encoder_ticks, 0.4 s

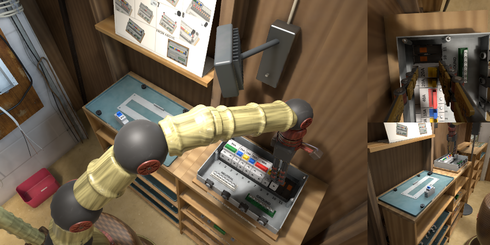R joints 35 24 16 68 -8 68 -117, 582 -429 117, -1 -16 -99, -100 9 0, 43. Torso joints 14. Base. Camera 65 -386 919, 51 35 -79, 55 -84 -1
2445,2318,2225,2820,1953,2825,715,43,14,0,0,2048

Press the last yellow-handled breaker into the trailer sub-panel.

2452,2289,2238,2849,1972,2781,707,33,14,0,0,2048
